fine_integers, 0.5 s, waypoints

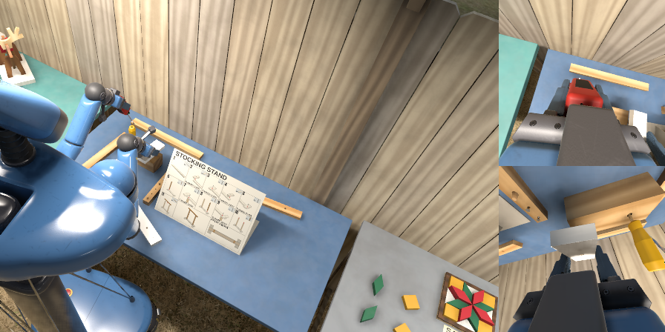R 575 -99 151, 62 -13 -78, 27 96 6, 48. L 697 87 240, 62 -12 -78, -15 -99 3, 46. Base. Camera -498 -625 1544, 63 5 -77, 26 -95 15
57489,-9898,15142,3634,24336,-480,4822,69696,8728,23974,28830,-2036,10175,4615,0,0,0

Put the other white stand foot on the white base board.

57458,-9919,15190,3653,24325,-491,3846,69647,8727,24082,28821,-2036,10196,3623,-5406,2690,-11
